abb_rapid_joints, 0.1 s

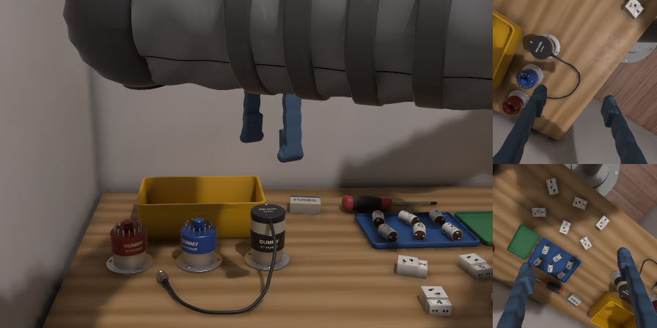R joints 99 37 -77 120 -120 128 -151, 400 -115 298, 0 0 -100, -21 98 0, 124. L joints 87 36 -76 98 -137 130 -84, 533 158 234, -1 0 -100, -99 16 1, 84. Camera -4 610 431, 75 -58 -31, -61 -80 1
T_ROB_R: MoveAbsJ [98.6,36.7,-76.9,120.3,-120.1,127.7,-151.3], vmax, fine, tool0;
T_ROB_R: g_MoveTo 124.0;
T_ROB_L: MoveAbsJ [87.5,35.6,-75.8,97.9,-136.6,129.5,-83.8], vmax, fine, tool0;
T_ROB_L: g_MoveTo 84.3;

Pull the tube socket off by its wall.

T_ROB_L: MoveAbsJ [84.9,31.8,-74.9,93.5,-139.9,128.6,-73.5], vmax, fine, tool0;
